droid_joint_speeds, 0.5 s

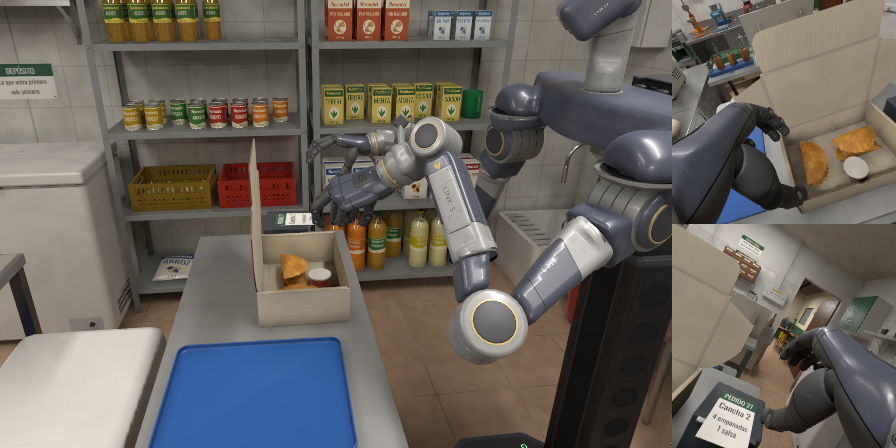R joints 76 29 -37 116 57 -61 -12, 518 -357 1101, 68 15 -72, 73 -7 68, 66, tips 15 7 125, 21 87 126, 4 87 125, -12 88 122, -27 90 109. L joints 19 69 -51 110 38 -98 71, 512 15 1121, 13 -40 -91, -99 -6 -12, 66, tips 15 -6 124, 24 -87 125, 6 -87 125, -10 -40 66, -22 -39 60. Torso joints 588. Base. Camera 617 873 1496, -10 -91 -41, -99 11 0

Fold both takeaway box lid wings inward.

[-0.32, 0.47, 0.05, -0.30, -0.02, -0.17, 0.48, 0.40, 0.000, 0.009, 0.000, 0.000, -0.007, 0.000, 0.000, -0.011, 0.000, 0.000, -0.011, 0.000, 0.000, -0.013, 0.001, 0.07, 0.07, 0.16, -0.33, 0.14, 0.23, -0.28, 0.42, 0.000, -0.011, 0.000, 0.000, 0.012, 0.000, 0.000, 0.010, 0.000, 0.000, 0.000, 0.000, 0.000, 0.000, 0.000, 0.000, 0.000, 0.000, 0.000]
